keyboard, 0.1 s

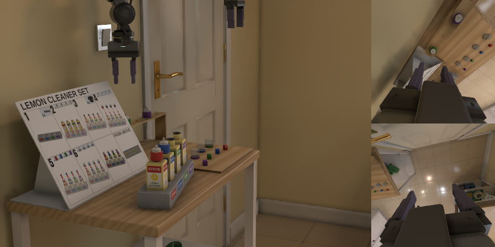R 203 96 2367, 0 100 0, 43 0 90, 94. L -198 242 1814, 0 100 -1, 100 0 1, 44. Base. Camera 505, 0 21 98, 100 1 0

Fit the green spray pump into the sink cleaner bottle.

L> a1 f21 w3
